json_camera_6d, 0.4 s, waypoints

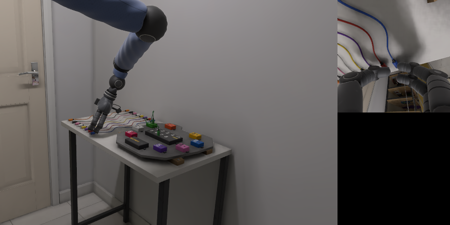R -375 83 1460, -49 86 11, 25 26 -93, 14, tips 0 -19 159, 15 17 160, -15 18 160. Base. Camera 1335, 6 -96 -27
{"arm": {"position": [-0.375, 0.083, 1.460], "rotation": [0.836, 0.427, 0.345, 0.250, 0.263, -0.932], "gripper": 0.014, "thumb": [0.000, -0.019, 0.159], "index": [0.015, 0.017, 0.160], "middle": [-0.015, 0.018, 0.160]}, "base": [0.000, 0.000, 0.000]}

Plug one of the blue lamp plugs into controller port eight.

{"arm": {"position": [-0.373, 0.099, 1.463], "rotation": [0.826, 0.410, 0.386, 0.301, 0.258, -0.918], "gripper": 0.014, "thumb": [0.000, -0.019, 0.159], "index": [0.015, 0.017, 0.160], "middle": [-0.015, 0.018, 0.160]}, "base": [0.000, 0.000, 0.000]}
